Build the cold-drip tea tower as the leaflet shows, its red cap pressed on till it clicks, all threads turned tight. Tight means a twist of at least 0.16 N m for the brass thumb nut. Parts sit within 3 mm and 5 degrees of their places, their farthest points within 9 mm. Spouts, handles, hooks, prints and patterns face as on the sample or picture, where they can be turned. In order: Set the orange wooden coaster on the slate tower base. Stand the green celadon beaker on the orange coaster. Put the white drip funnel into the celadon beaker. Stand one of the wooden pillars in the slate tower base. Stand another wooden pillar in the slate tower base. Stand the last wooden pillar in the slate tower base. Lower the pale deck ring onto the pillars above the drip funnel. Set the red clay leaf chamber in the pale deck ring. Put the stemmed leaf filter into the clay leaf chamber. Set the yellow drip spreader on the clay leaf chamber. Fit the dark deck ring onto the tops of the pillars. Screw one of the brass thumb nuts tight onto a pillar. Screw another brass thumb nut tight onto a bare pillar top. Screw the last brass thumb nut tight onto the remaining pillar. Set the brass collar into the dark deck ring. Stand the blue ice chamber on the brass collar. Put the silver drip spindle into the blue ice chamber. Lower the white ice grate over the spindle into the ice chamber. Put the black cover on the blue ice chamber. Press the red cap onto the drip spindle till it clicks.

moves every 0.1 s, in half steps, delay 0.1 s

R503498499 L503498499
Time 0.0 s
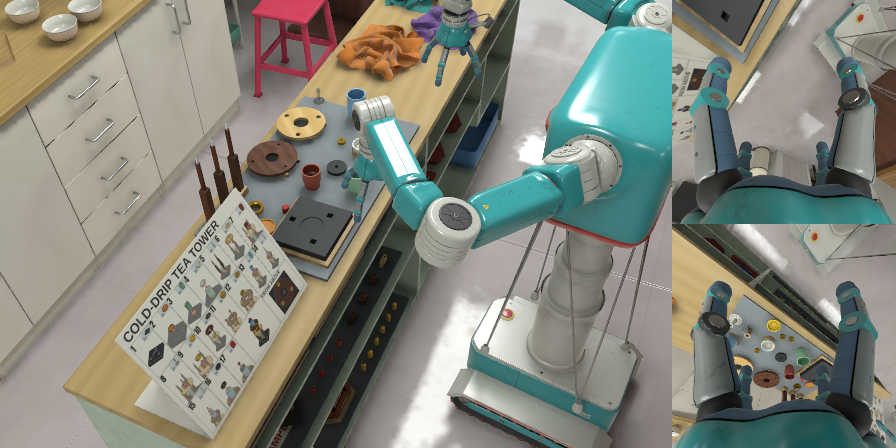C547 R560755618499600500448499415126t500427623i572500623m500572623r428500623e616713663 L509765517501600500552500585126t500573623i573500623m500427623r427500623e537722451

R503494499 L503494499
R501484498e496504500 L503484499e499494502
R501468498e494498499 L501468498e497484501
R503458499e494486499 L500458500e497472501
R503450499e496474498 L503450499e499462502
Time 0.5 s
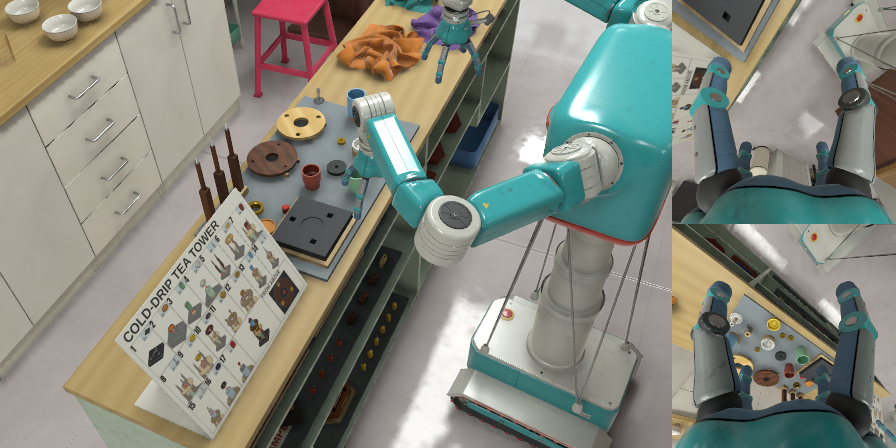C547 R560750618499600500448499415126t500427623i572500623m500572623r428500623e615712663 L509761517501600500552499585126t500573623i573500623m500427623r427500623e537719451

R503442499e495470496 L503442499e499460502
R503444499e495468496 L500442500e498462504
R501450498e497468497 L500450500e499462502
R500456500e497470497 L503456499e500464500
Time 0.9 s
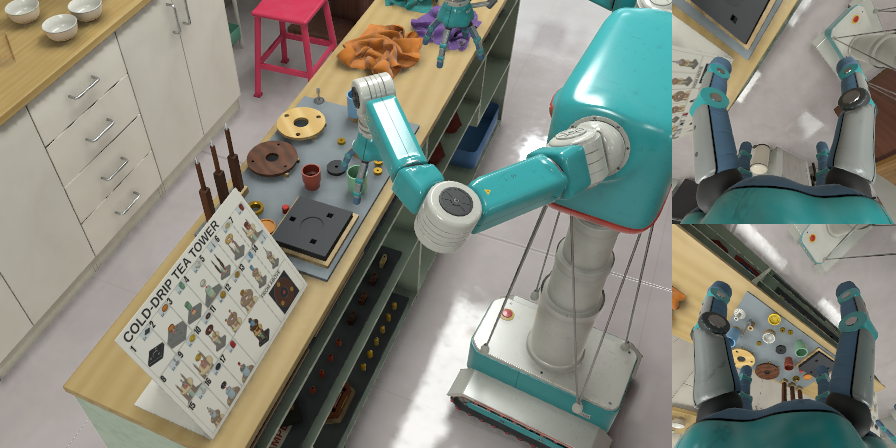C547 R561740618499600500448499415126t500427623i572500623m500572623r428500623e615706662 L509751517501600500552499585126t500573623i573500623m500427623r427500623e537712451

R503460499e498472499 L503460499e500468500
R503460499e498470499 L503460499e500466500
R503456499e499468497 L501456498e498464499
R501456498e497468497 L501456498e499464502
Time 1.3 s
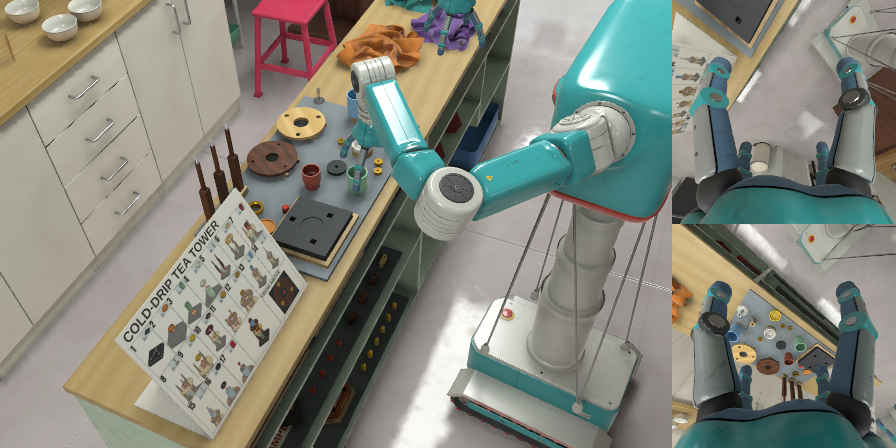C547 R561732618499600500448499415126t500427623i572500623m500572623r428500623e614700662 L509742517501600500552499585126t500573623i573500623m500427623r427500623e536705452

R501462498e498472499 L503462499e499468502
R503458499e498472499 L503458499e499466502
R503458499e498472499 L502458501e499466502
R503460499e497474497 L502460501e498470499
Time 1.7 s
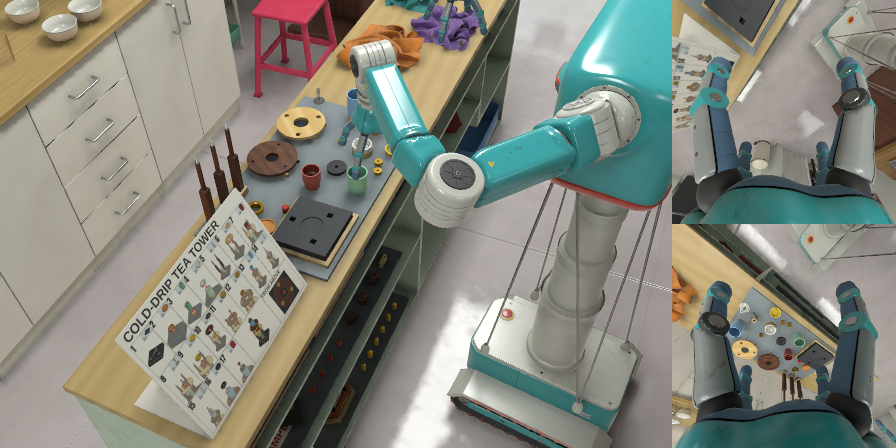C547 R560723618499600500448499415126t500427623i572500623m500572623r428500623e614693662 L509733517501600500552500585126t500573623i573500623m500427623r427500623e536697452

R501468498e496478498 L503468499e500470500
R501480498e498490499 L501480498e501480498
Re498502499 Le500492500
hold
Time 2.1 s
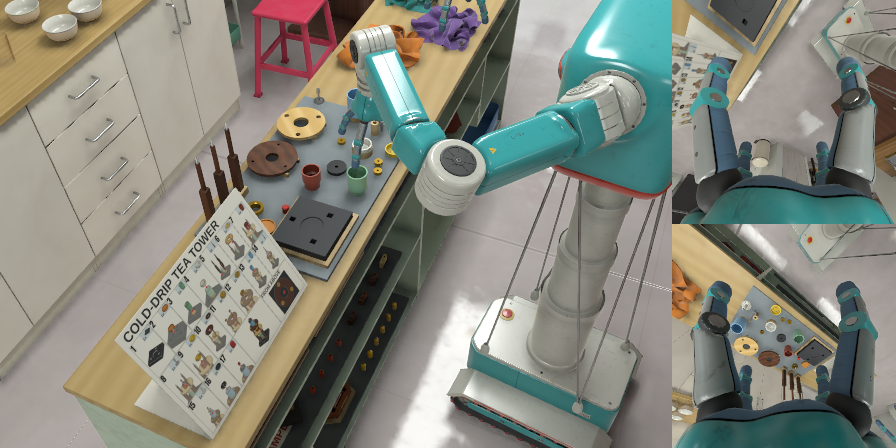C547 R560717618499600500448499415126t500427623i572500623m500572623r428500623e613689661 L509727517501600500552499585126t500573623i573500623m500427623r427500623e536691452

hold
L503496499
R503496499
B500500501
B501500506
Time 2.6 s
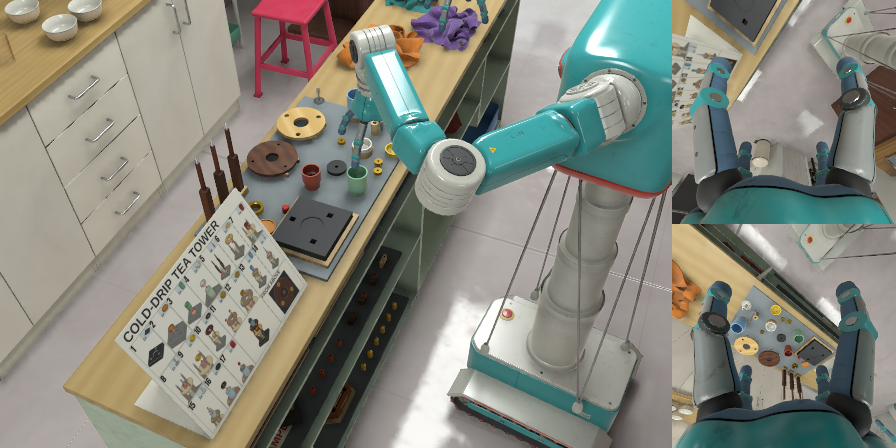C547 R560717618499600500448499415126t500427623i572500623m500572623r428500623e613689661 L509727517501600500552499585126t500573623i573500623m500427623r427500623e536691452

B503500514
B506500524
B508501532
L502498496 B509502538
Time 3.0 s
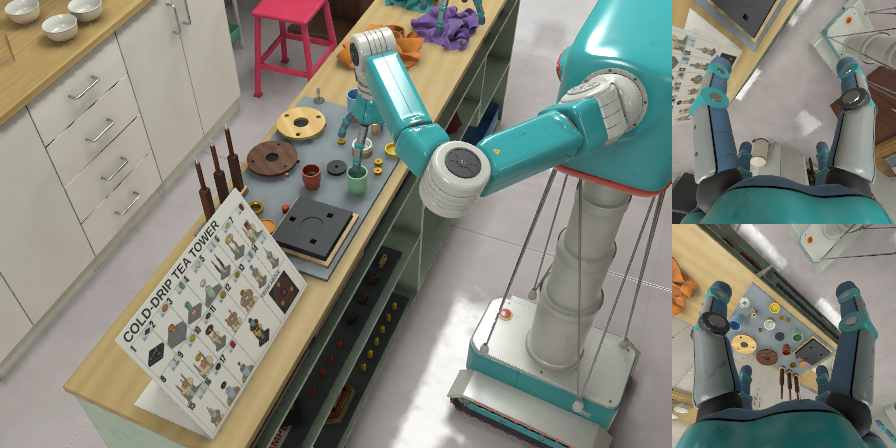C547 R557717617499600500451499413126t500427623i572500623m500572623r428500623e608689661 L509727513501600500549500587126t500573623i573500623m500427623r427500623e539691449

R498498499 B510504542
R498498499 B512505547
B514507551
L499498497 B515508553
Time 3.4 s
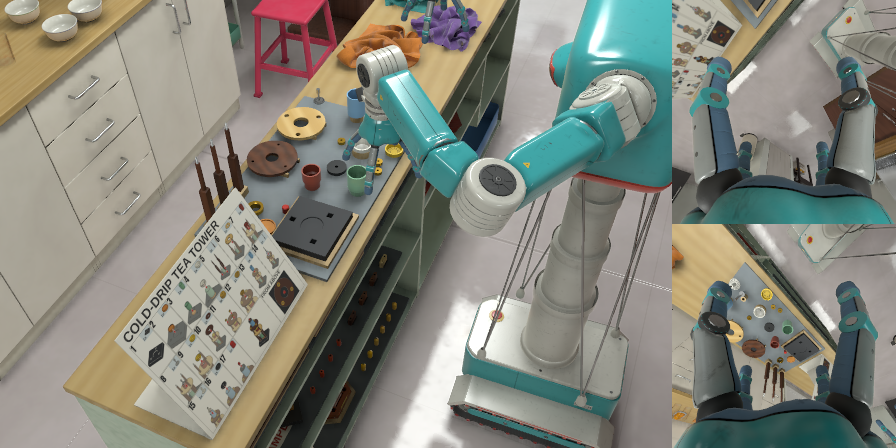C547 R545717606499600500464499407126t500427623i572500623m500572623r428500623e590689658 L512727497501600500536500593126t500573623i573500623m500427623r427500623e550691438

B516510553
R500498500 B517513556
B519515558
B520517558
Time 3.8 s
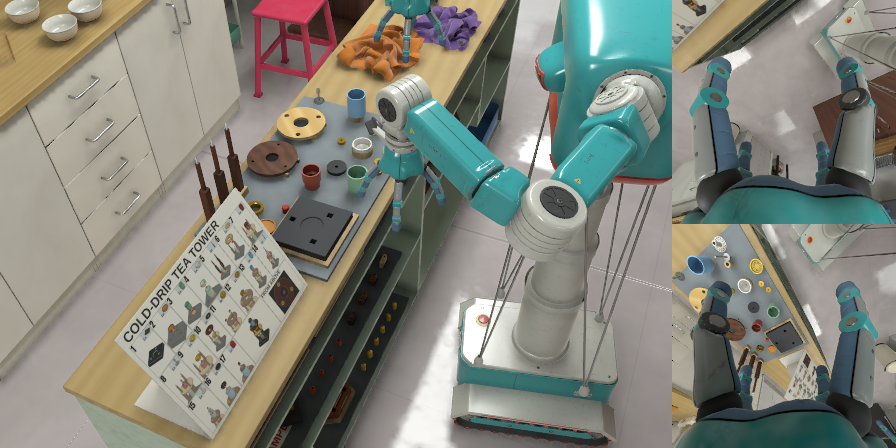C547 R530717589499600499484499401126t500427623i572500623m500572623r428500623e562689648 L521727475501600500516500599126t500573623i573500623m500427623r427500623e571691425

B521519560
B523522561
B524524561
R499498497 B525526563
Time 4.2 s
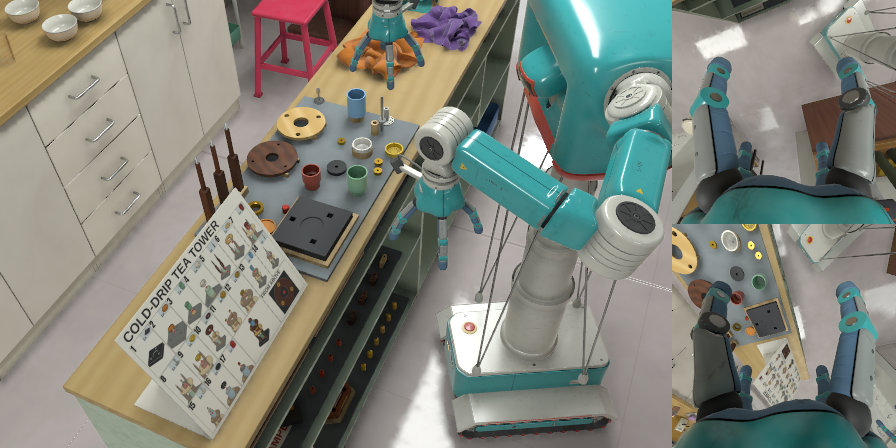C547 R517717566499600499508499400126t500427623i572500623m500572623r428500623e534689631 L535727453500600501492500600126t500573623i573500623m500427623r427500623e595691416

L501498498 B525528563
B524530562
B523533559
B523535555
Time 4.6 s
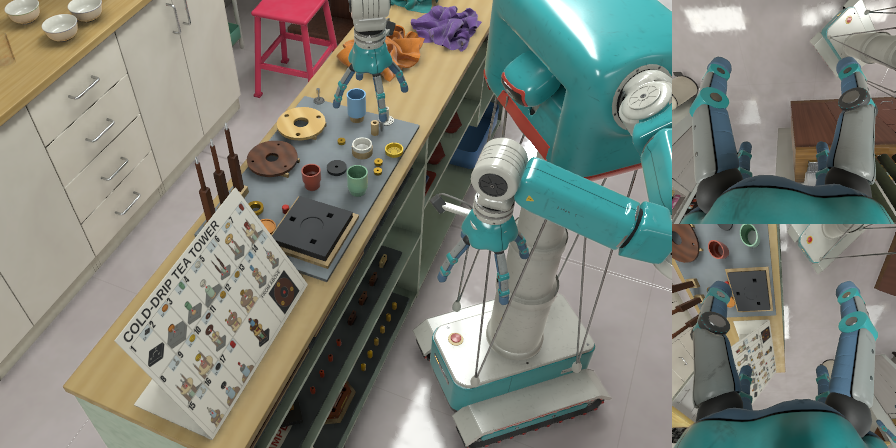C547 R507717539500600499532499405126t500427623i572500623m500572623r428500623e508689606 L553727434500600501468499595126t500573623i573500623m500427623r427500623e620691413

B522537551
L498498499 B520539548
B518541543
B516543536
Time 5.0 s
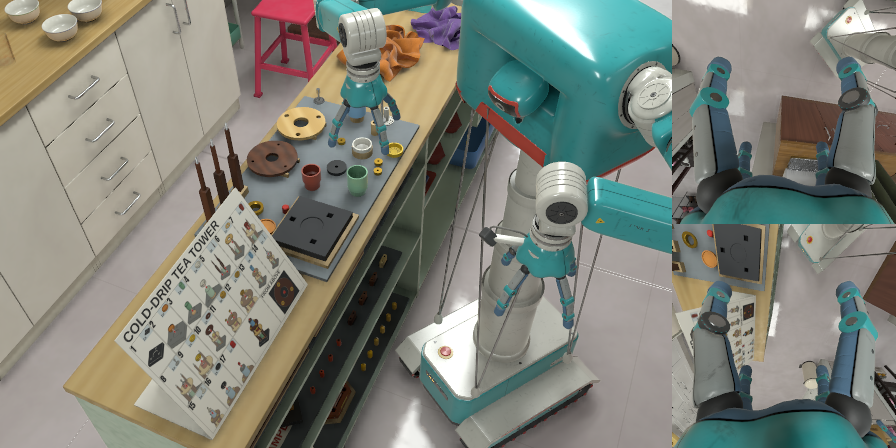C547 R504717513500600499552499414126t500427623i572500623m500572623r428500623e491689580 L571727421500600501448499585126t500573623i573500623m500427623r427500623e641691416

B514545530
B512547524
L500498500 B510548518
B508549511
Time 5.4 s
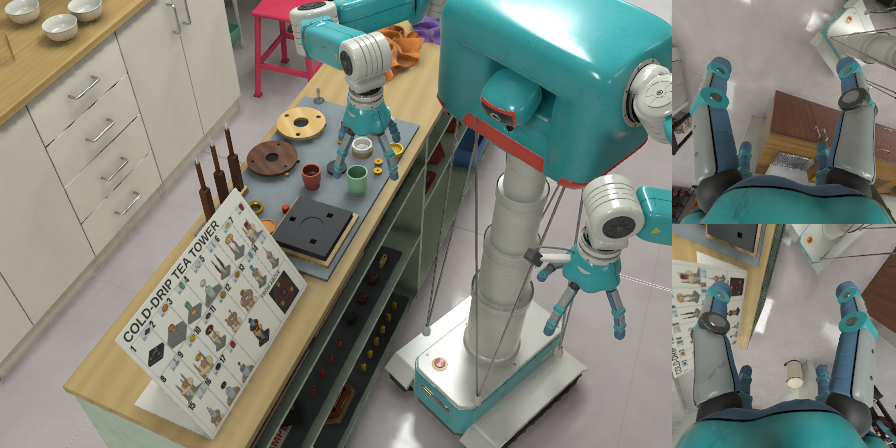C547 R505717495500600499565499424126t500427623i572500623m500572623r428500623e481689558 L586727414500600501435499576126t500573623i573500623m500427623r427500623e656691420

B506551503
L501496503 B503552495
R502496505 B500553488
hold
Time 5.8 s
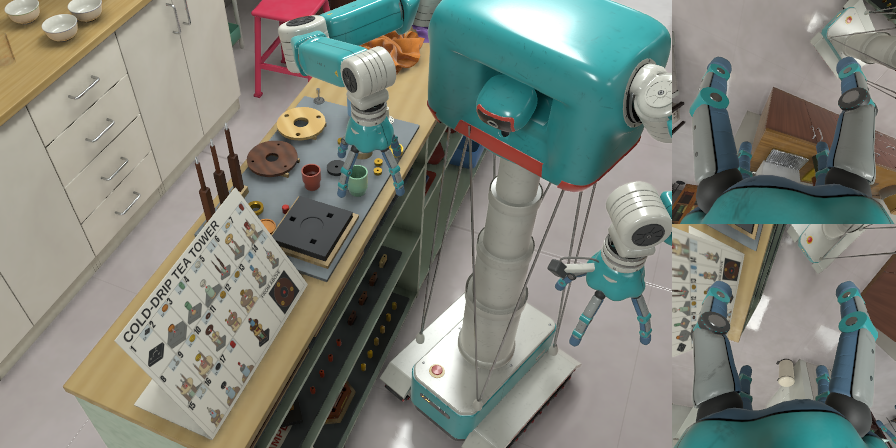C547 R506717486500600499570499428126t500427623i572500623m500572623r428500623e477689548 L592727411500600501430499571126t500573623i573500623m500427623r427500623e662691422

hold
hold
hold
R503498499
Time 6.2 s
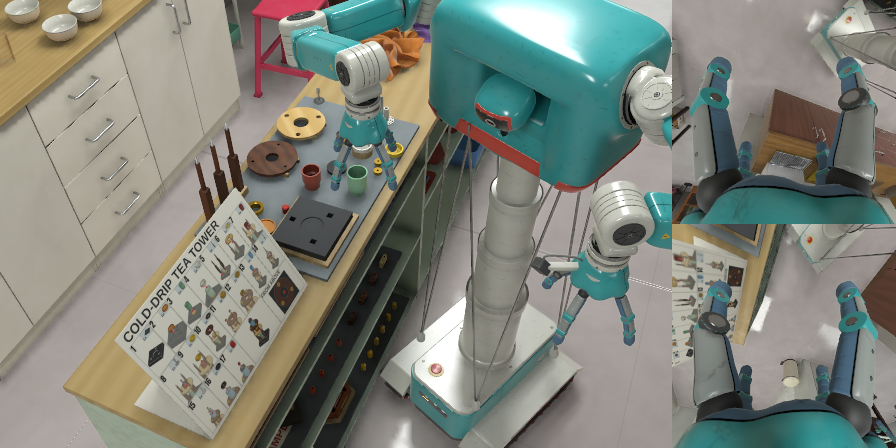C547 R503717490500600499567499426126t500427623i572500623m500572623r428500623e478689552 L586727411500600501433500574126t500573623i573500623m500427623r427500623e657691419

hold
hold
hold
hold
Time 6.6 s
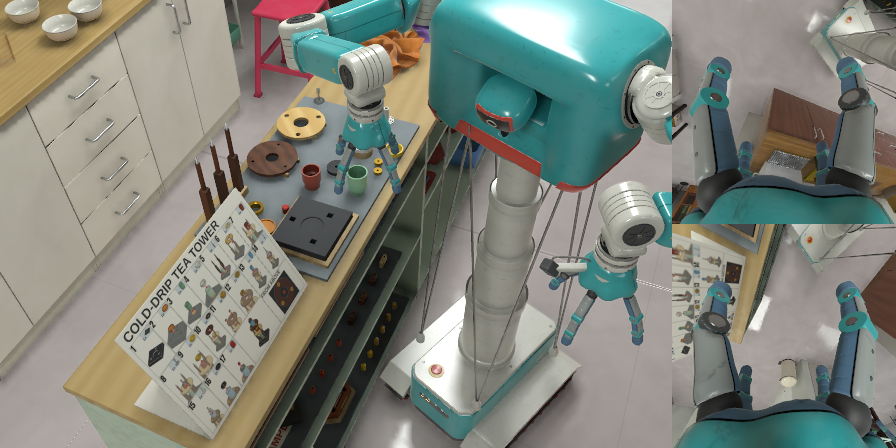C547 R505717488500600499568499427126t500427623i572500623m500572623r428500623e477689550 L589727411500600501431499573126t500573623i573500623m500427623r427500623e659691421

L500498500
R494504498500508500500e498494504 B500500500
R485514494500524500500e496482509 L503496503
R472526484500544500500e497470507 L503496503
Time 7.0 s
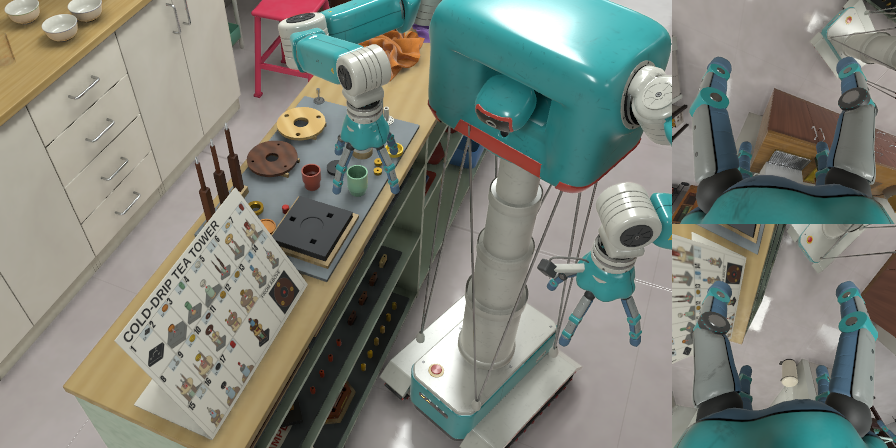C547 R503718488500600499566499425126t500427623i572500623m500572623r428500623e477689551 L587727411500600501432500574126t500573623i573500623m500427623r427500623e657691420

R461540468500562500500e502472501 L511498500500498500500
R460546467499576502500e505492493
R451552472499582502500e505518489 L505496504
R443554471497582501500e505526489 L493496501500502500500
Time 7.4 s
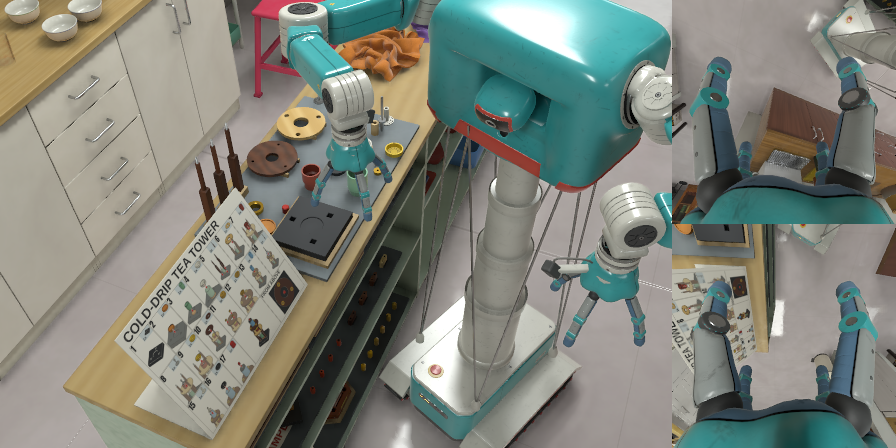C547 R496726481500600500530500405126t500427623i572500623m500572623r428500623e477684550 L590727411500600501431500572126t500573623i573500623m500427623r427500623e660690421

R441558470498582499500e507526488 L492498499
R445554470500582500500 L498498499
R451548472499580502500 L501496503
R457542477499570502500
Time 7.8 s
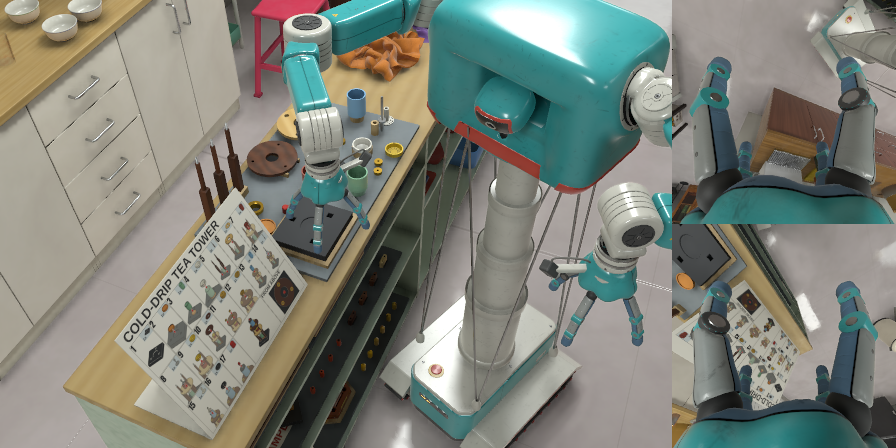C547 R484738475500600499469500405126t500427623i572500623m500572623r428500623e479690547 L589727411500600501431500573126t500573623i573500623m500427623r427500623e659692421

R468534484500552500500 L499498502
R481520488500530500500
R493506495499512502500
hold
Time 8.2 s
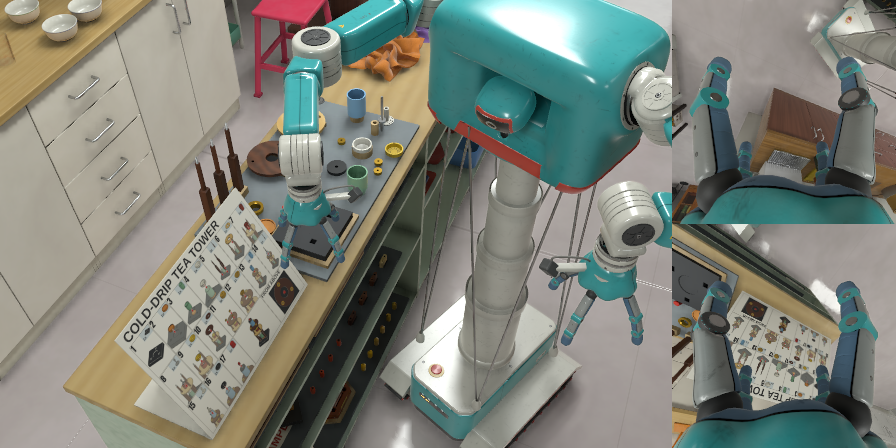C547 R477746470500600499435500424126t500427623i572500623m500572623r428500623e483695543 L589727411500600501431500573126t500573623i573500623m500427623r427500623e659692421

L503496503
hold
hold
hold
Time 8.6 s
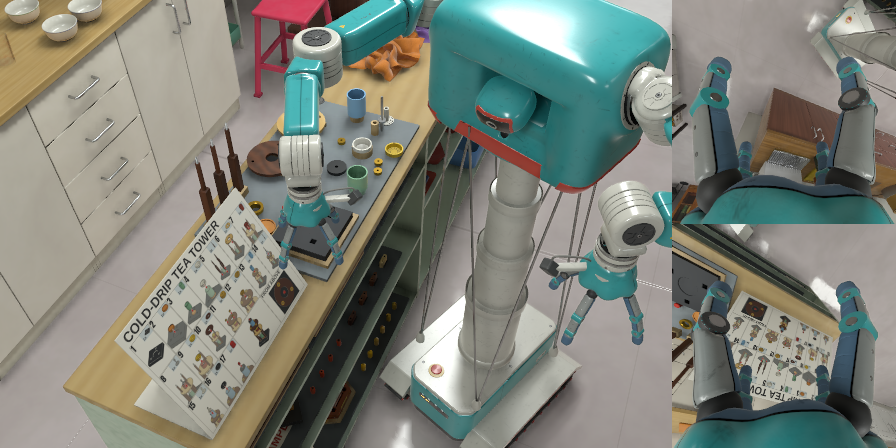C547 R476746470499600499434499425126t500427623i572500623m500572623r428500623e483695543 L589727411500600501431500573126t500573623i573500623m500427623r427500623e659692421

hold
hold
hold
R502494501
hold
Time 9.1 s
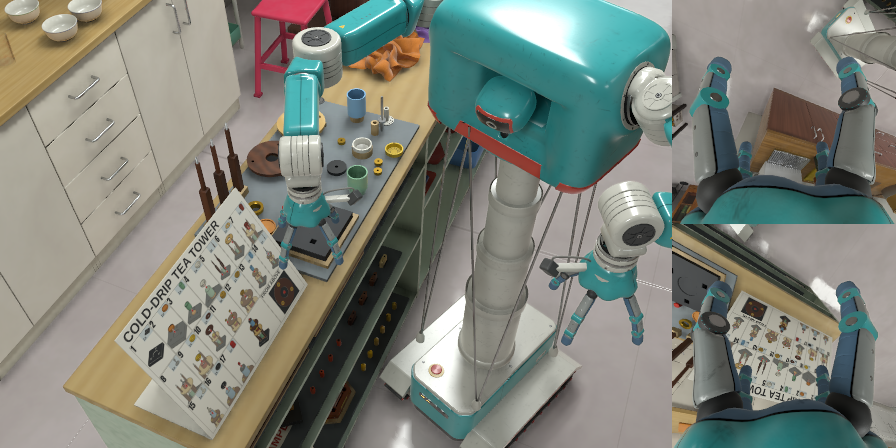C547 R476746470499600499434499425126t500427623i572500623m500572623r428500623e483695543 L589727411500600501431500573126t500573623i573500623m500427623r427500623e659692421

R503494503
hold
hold
hold
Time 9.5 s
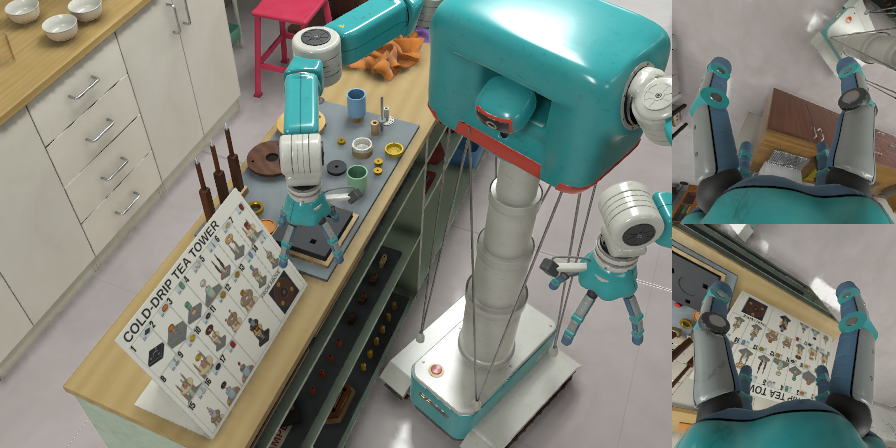C547 R477746471499600499434499425126t500427623i572500623m500572623r428500623e483694543 L589727411500600501431500573126t500573623i573500623m500427623r427500623e659692421

Ri502500499r498500499
Ri508500496r492500496
Ri516500491r484500491
Ri516500491r484500491
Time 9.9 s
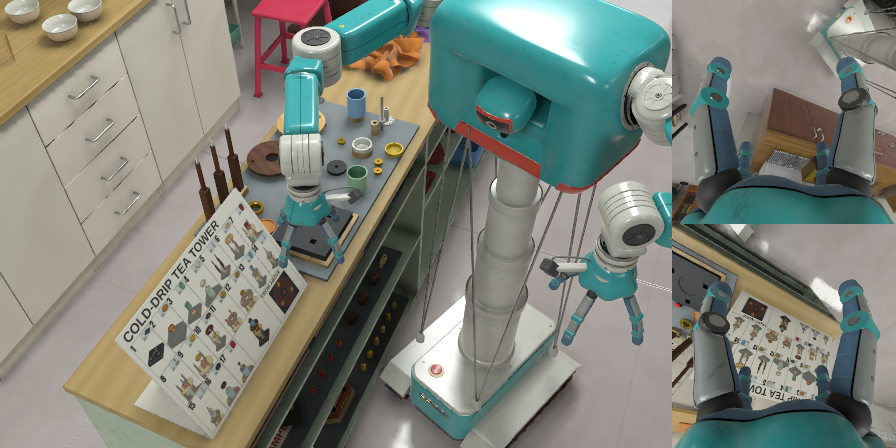C547 R477746471499600499434499425126t500427623i579500620m500572623r421500620e483694543 L589727411500600501431500573126t500573623i573500623m500427623r427500623e659692421

Ri514500491r486500491
Ri510500493r490500493
Ri508500494r492500494
hold
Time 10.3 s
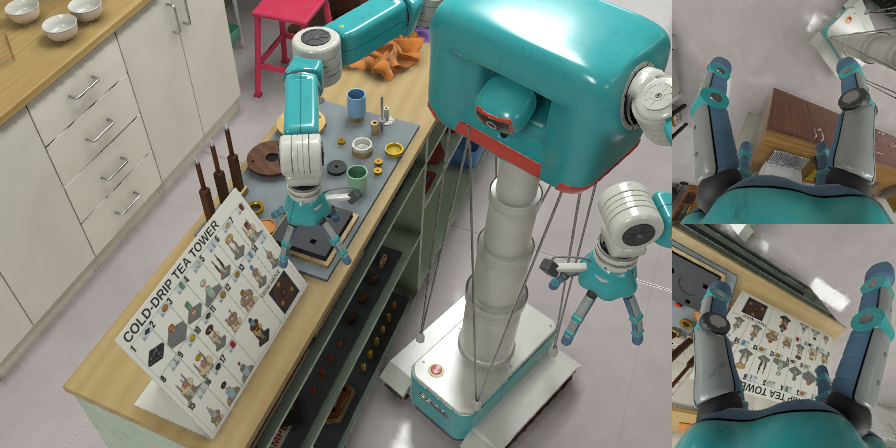C547 R477746471499600499434499425126t500427623i593500611m500572623r407500611e483694543 L589727411500600501431500573126t500573623i573500623m500427623r427500623e659692421

Ri502500498
R500504511t500508500m500492500
R499516528498500499500t500512500m500488500
R496532550t500511500m500489500
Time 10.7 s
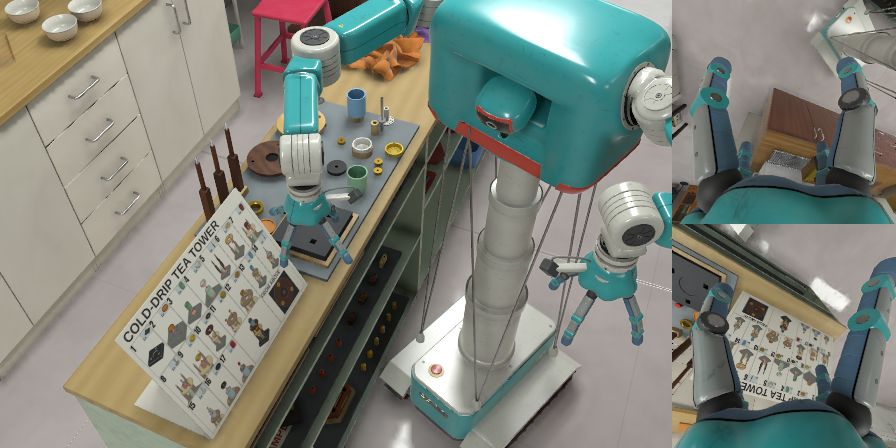C547 R477747472499600499434499425123t500432624i595500610m500568624r403500608e482695544 L589727411500600501431500573126t500573623i573500623m500427623r427500623e658692421

R494546569497500497500t500509499m500490499
R496554581t500507500m500490500
R496556585497500497500t500505500m500489500
R493556586497500497500t500505500m500488500
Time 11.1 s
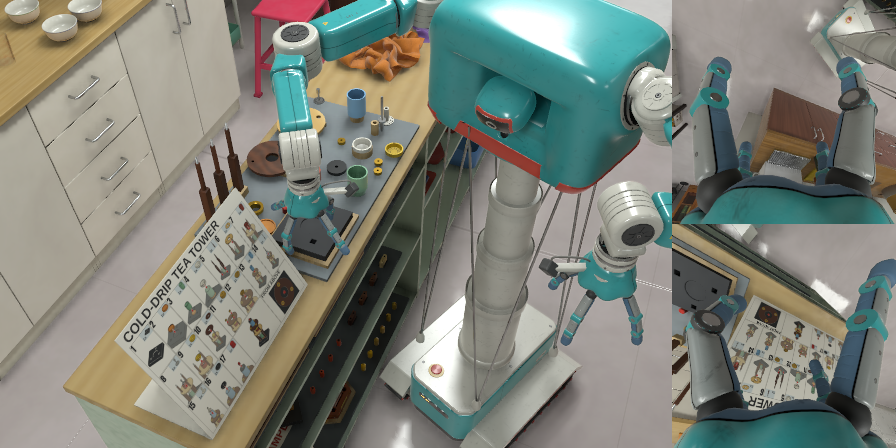C547 R475757487501600497434499425098t500444623i594500611m500555623r403500608e472700558 L589727411500600501431500573126t500573623i573500623m500427623r427500623e658692421

R493558586497500497500t500506500m500489500
R494558585497500497500t500507500m500489500
R494558585t500508500m500495500e481520579
R494556585499500497500t500508500m500495500
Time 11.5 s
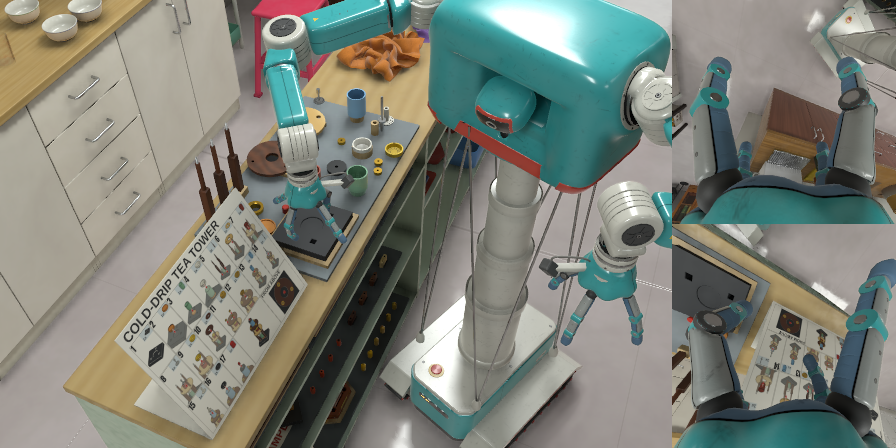C547 R474770505503600495434498425078t500451623i594500611m500542623r403500608e465707577 L589727411500600501431500573126t500573623i573500623m500427623r427500623e658692421

R494556585498500495500t500508500m500496500
R491558586t500504500
R486558583497498497500t500505500
R479558580t500502499m500496499
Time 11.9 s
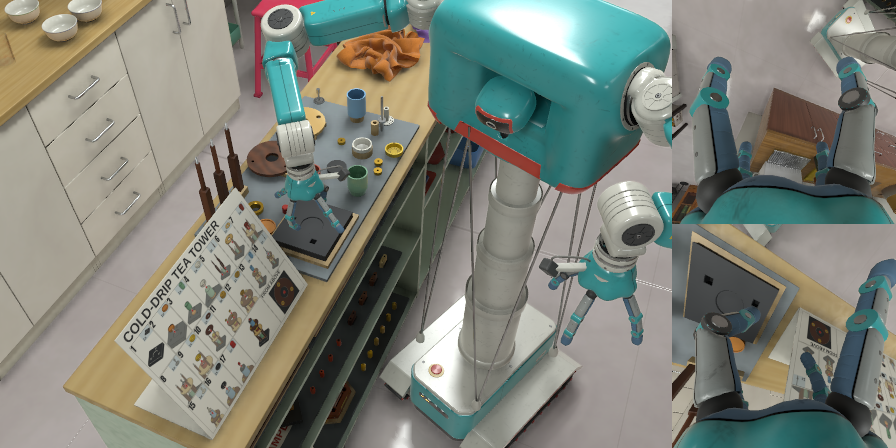C547 R472783523506600494434499425066t500459623i594500611m500538623r403500608e463711594 L589727411500600501431500573126t500573623i573500623m500427623r427500623e658692421

R468558575497500497500t500508498i501500499m500488497r502500502
R455558570t500502500i503500497m500500499r501500500
R443556562499500497500m500503501
R433556554499498497500r499500499
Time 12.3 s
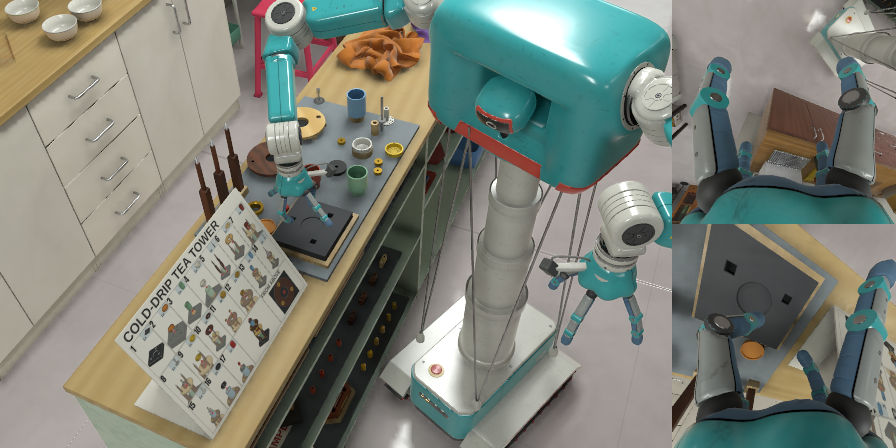C547 R464796538508599492434499425056t500464622i593500611m500533622r405500610e465715608 L589727411500600501431500573126t500573623i573500623m500427623r427500623e658692421

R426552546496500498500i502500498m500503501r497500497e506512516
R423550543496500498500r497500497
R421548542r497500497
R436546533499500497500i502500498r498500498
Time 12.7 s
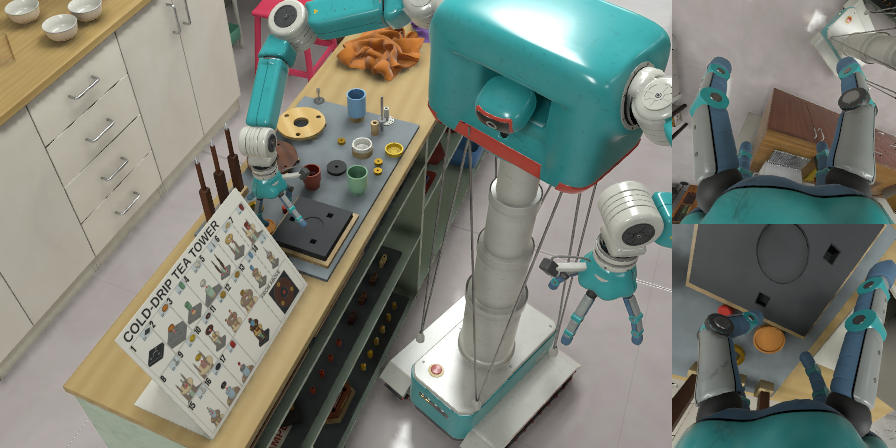C547 R448808548510599490434499424061t500462623i593500612m500537623r406500611e466718612 L589727411500600501431500573126t500573623i573500623m500427623r427500623e658692421

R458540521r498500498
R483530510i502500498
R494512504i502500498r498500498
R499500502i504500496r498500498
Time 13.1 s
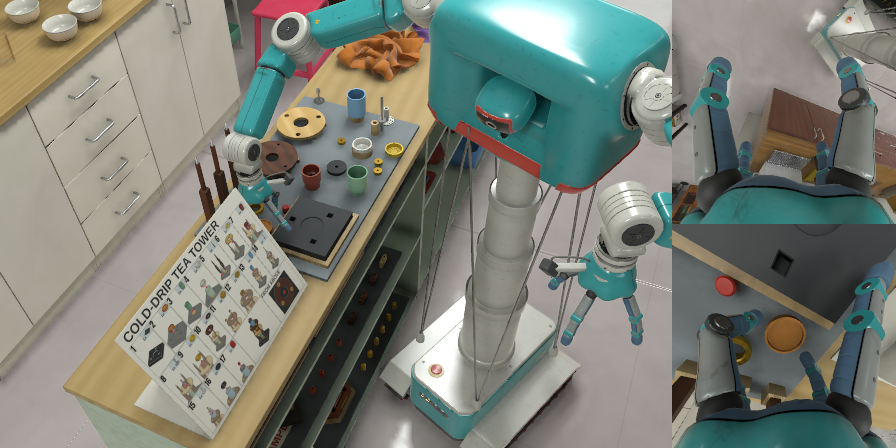C547 R440816552511599490434499425062t500462623i592500613m500537623r407500612e468725609 L589727411500600501431500573126t500573623i573500623m500427623r427500623e658692421

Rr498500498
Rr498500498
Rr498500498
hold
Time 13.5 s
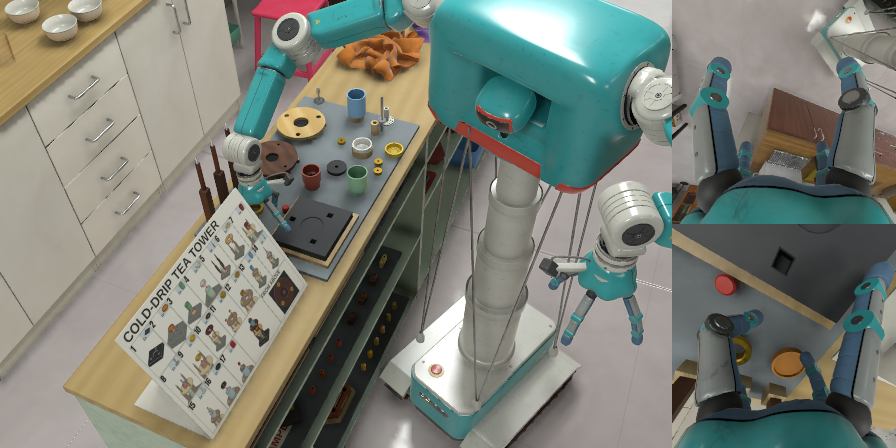C547 R440816552511599490434499425062t500462623i592500612m500537623r409500613e468725609 L589727411500600501431500573126t500573623i573500623m500427623r427500623e658692421

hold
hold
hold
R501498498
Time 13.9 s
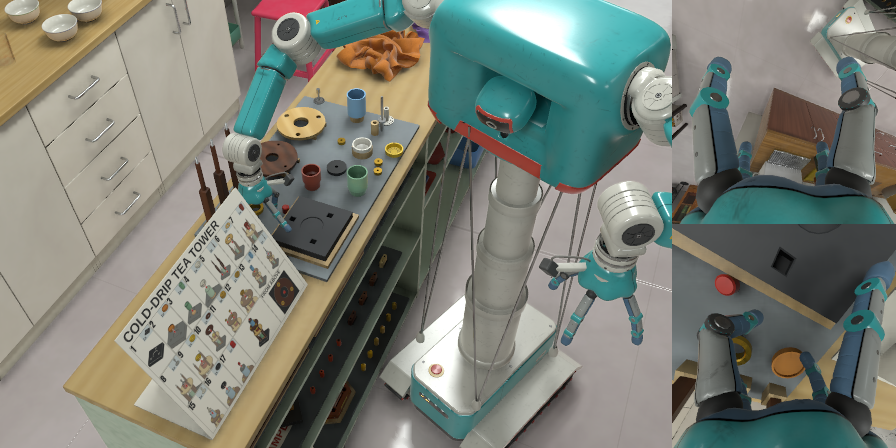C547 R440816552511599490434499425062t500462623i592500612m500537623r410500614e468725609 L589727411500600501431500573126t500573623i573500623m500427623r427500623e658692421

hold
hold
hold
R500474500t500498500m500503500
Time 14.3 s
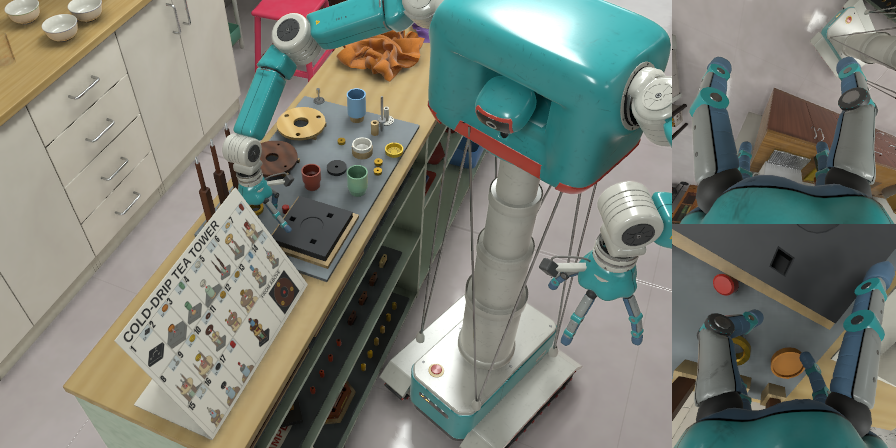C547 R440816552511599490434499425062t500462623i592500612m500537623r410500614e468725609 L589727411500600501431500573126t500573623i573500623m500427623r427500623e658692421

R500448500
R500420500t500498500
R500404500
R498394504500504500500
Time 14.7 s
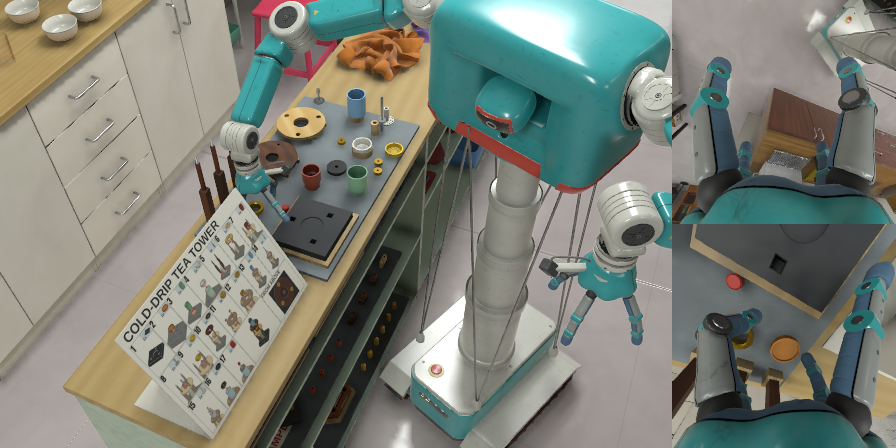C547 R439804551510599490434499425066t500461623i592500612m500540623r410500614e466719612 L589727411500600501431500573126t500573623i573500623m500427623r427500623e658692421

R496396509500512500500e495436531
R483418523504540502500
R473448538506570501500
R469476537506586501500
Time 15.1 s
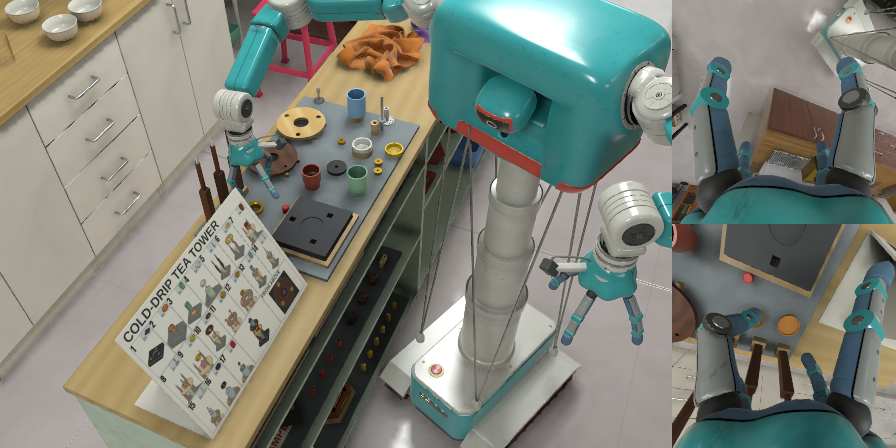C547 R437785555507599489420499440066t500460623i592500612m500540623r410500614e465707619 L589727411500600501431500573126t500573623i573500623m500427623r427500623e658691421

R469490526506590502500
R475498502503592503500
R481498483503594503500
R484500471500594504500e493502475
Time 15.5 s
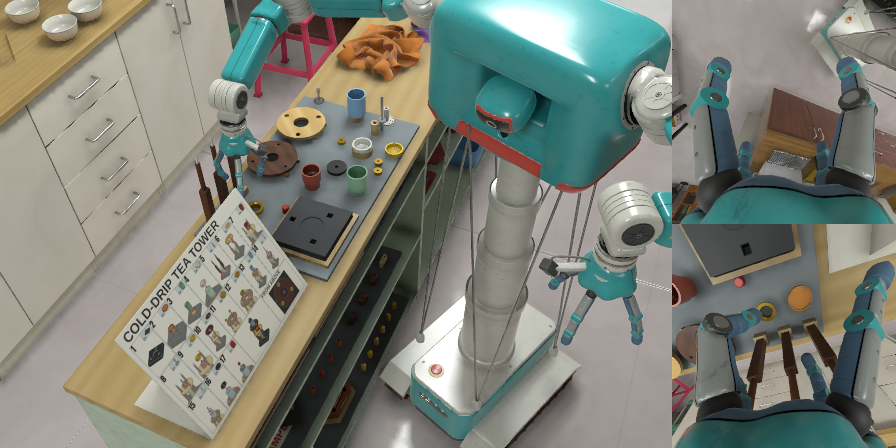C547 R431784558500599490400500502066t500460623i592500612m500540623r410500614e466704622 L589727411500600501431500573126t500573623i573500623m500427623r427500623e658692421

R483502469498594504500e494504473
R483516469494594504500e495516472
R485538470494590504500e495530465
R486566477494574504500e499544462
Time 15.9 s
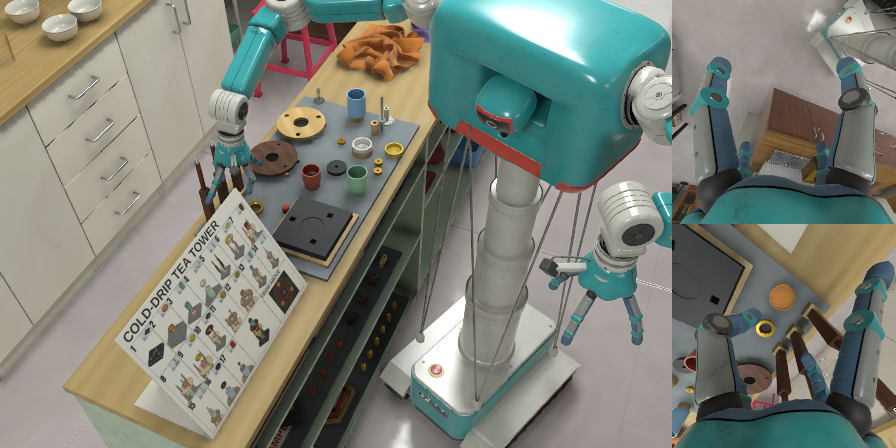C547 R427786551491599491424499565066t500460623i592500612m500540623r410500614e465706616 L589727411500600501431500573126t500573623i573500623m500427623r427500623e659691421

R490588483494552504500e503556462
R497600492497530503500
R501598498499512502500
R502578501
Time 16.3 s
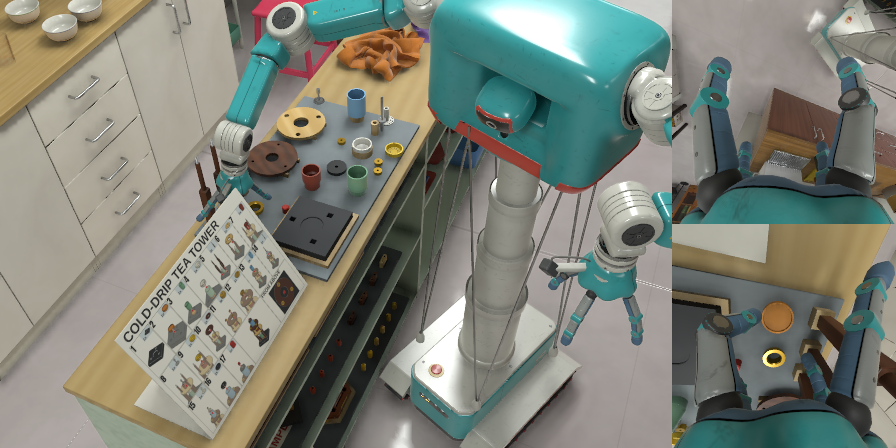C547 R425808548487599492450501587066t500460623i592500612m500540623r410500614e466721606 L589727411500600501431500573126t500573623i573500623m500427623r427500623e658692421

R504554502
R502526501
hold
hold
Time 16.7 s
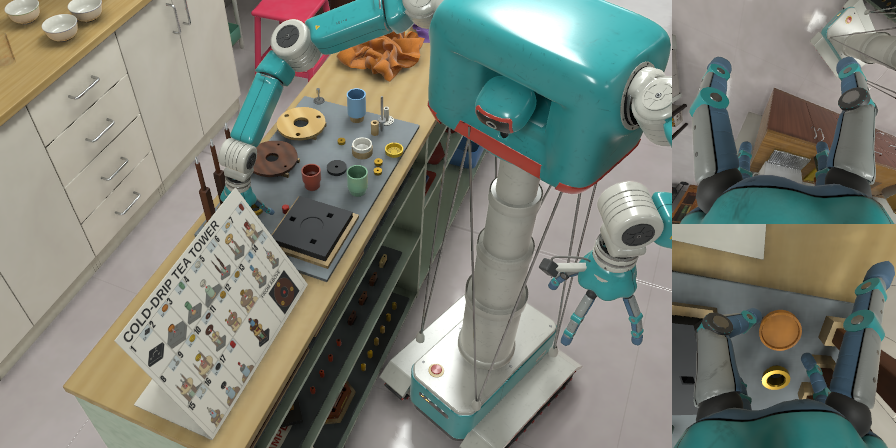C547 R425816548486599492450500587066t500460623i592500612m500540623r410500614e467726603 L589727411500600501431500573126t500573623i573500623m500427623r427500623e658692421

hold
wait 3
R503496503498502499500
R505494504
R505496504
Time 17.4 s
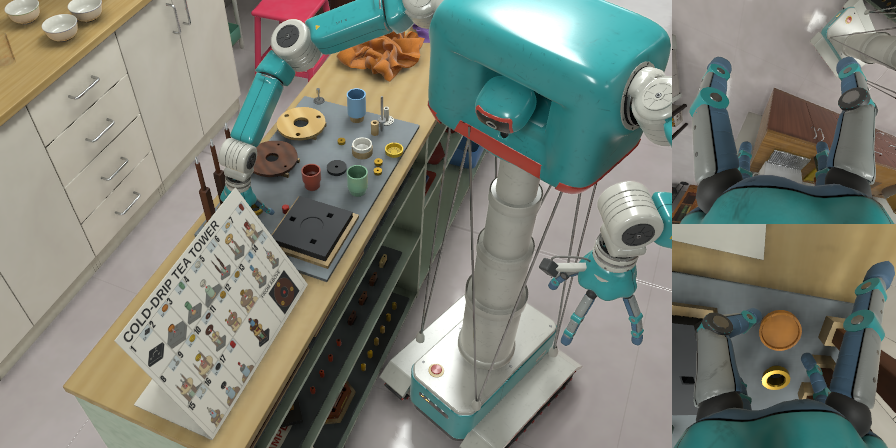C547 R425816548487599491450501587066t500460623i592500612m500540623r410500614e467726604 L589727411500600501431500573126t500573623i573500623m500427623r427500623e658692421

hold
hold
hold
hold
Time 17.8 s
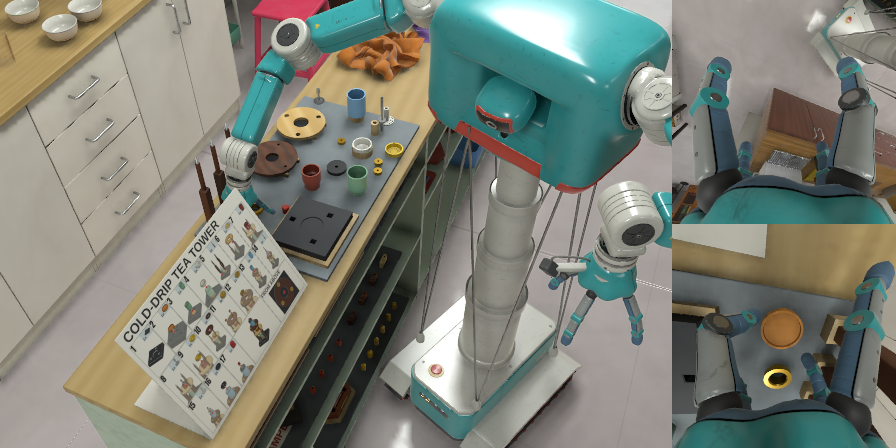C547 R425816548487599491451501587066t500460623i592500612m500540623r410500614e467726604 L589727411500600501431500573126t500573623i573500623m500427623r427500623e658692421

hold
hold
R499500502502502494500
R499504502504504491500
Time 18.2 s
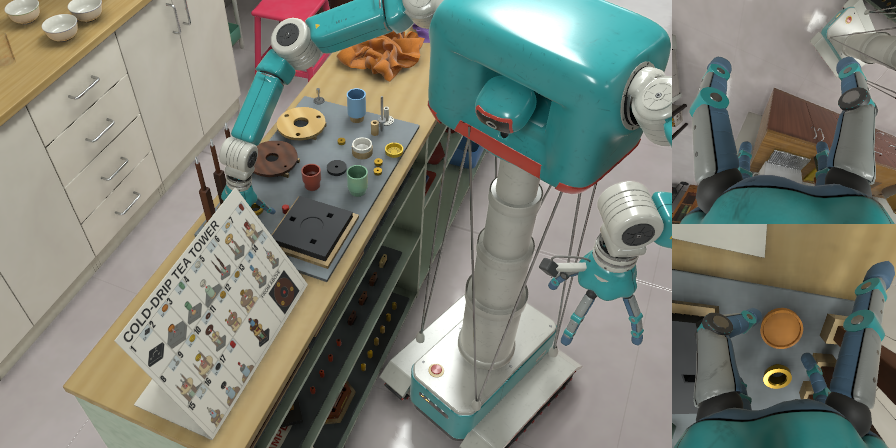C547 R425816548487599491451501587066t500460623i592500612m500540623r410500614e467726604 L589727411500600501431500573126t500573623i573500623m500427623r427500623e658692421

R500508500507504488500
R500512500507504488500
R503518499504504491500
R504522502
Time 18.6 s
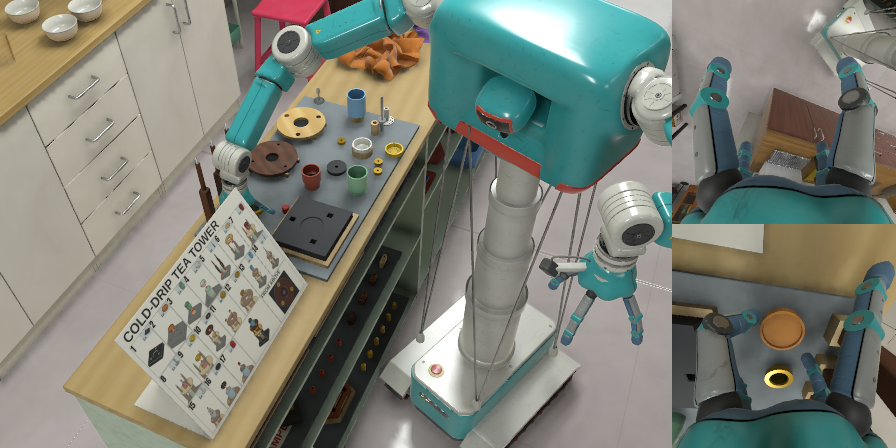C547 R425818548495600496453501588066t500460623i592500612m500540623r410500614e468728599 L589727411500600501431500573126t500573623i573500623m500427623r427500623e658692421

R503514503
hold
R500498500500500500500
hold
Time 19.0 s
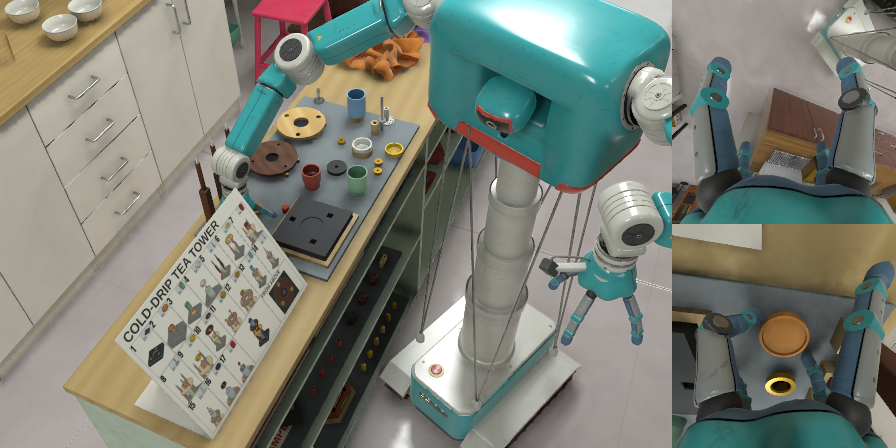C547 R425821549497600496454502589066t500460623i592500612m500540623r410500614e469731596 L589727411500600501431500573126t500573623i573500623m500427623r427500623e658692421

hold
Rt500504500m500496500r494500495
Rt500505500m500495500
Rt500505500m500495500
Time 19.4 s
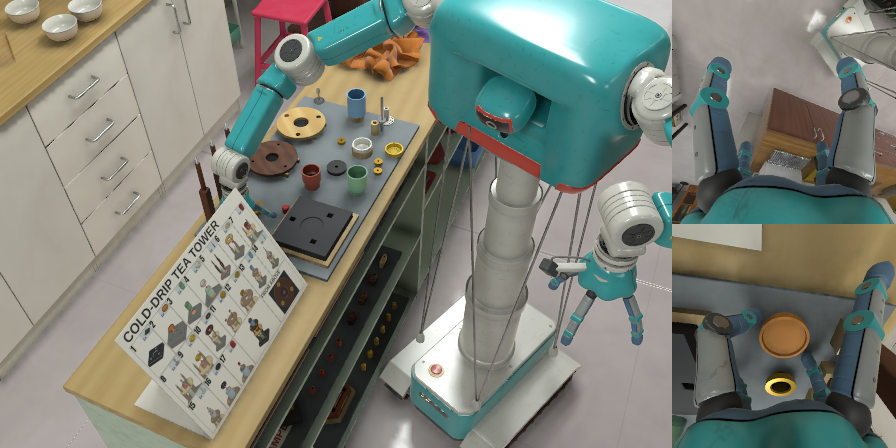C547 R425822548497600496454502589065t500461623i592500612m500539623r409500613e469731596 L589727411500600501431500573126t500573623i573500623m500427623r427500623e658692421

Rt500505500m500495500
Rt500505500m500495500
Rt500505500m500494500r499500499
Rt500505500m500494500
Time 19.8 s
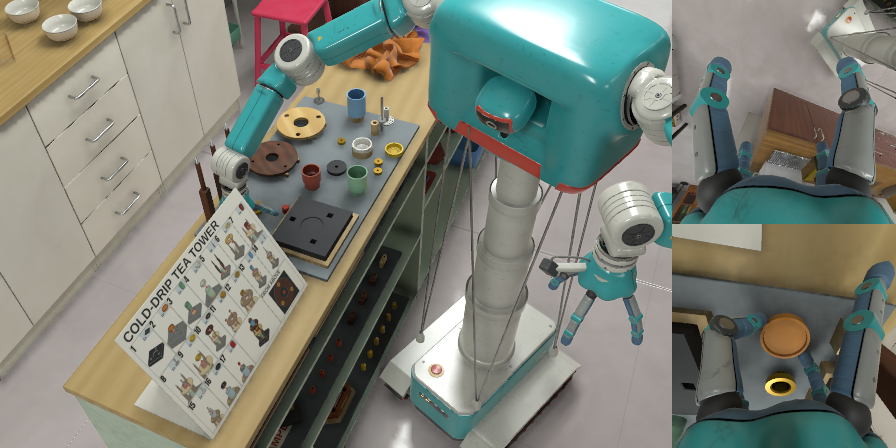C547 R425822548497600496454502589053t500467623i592500612m500534623r404500609e469731596 L589727411500600501431500573126t500573623i573500623m500427623r427500623e658692421

Rt500506498m500490497
Rt500512495i501500499m500481493r502500502
Rt500518493i498500501m500474489r505500504
R502494501i496500503r507500506
